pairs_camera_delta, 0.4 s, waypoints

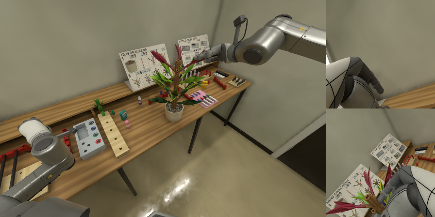R 151 -226 537, -83 5 56, 47 -47 75, 14, tips 15 30 134, 16 72 135, 7 47 80, -11 43 71. L -554 87 564, -55 17 82, 63 73 27, 14, tips 15 -29 134, 17 -72 135, 7 -47 80, -11 -44 71. Base. Camera 712, 0 -73 -69

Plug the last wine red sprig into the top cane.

R: position x=-21 y=-9 z=-10 rotation rx=+1.5 ry=+0.2 rz=-2.5 grip=-1 thumb thumb_x=-1 thumb_y=+0 thumb_z=+0 index index_x=+0 index_y=+0 index_z=+0 middle middle_x=+0 middle_y=+0 middle_z=+0 ring ring_x=+0 ring_y=+0 ring_z=+0 | L: position x=+0 y=+0 z=+0 grip=-1 thumb thumb_x=+0 thumb_y=+0 thumb_z=+0 index index_x=+0 index_y=+0 index_z=+0 middle middle_x=+0 middle_y=+0 middle_z=+0 ring ring_x=+0 ring_y=+1 ring_z=+0 | base forward=+0 left=+0 turn_left=+0.0
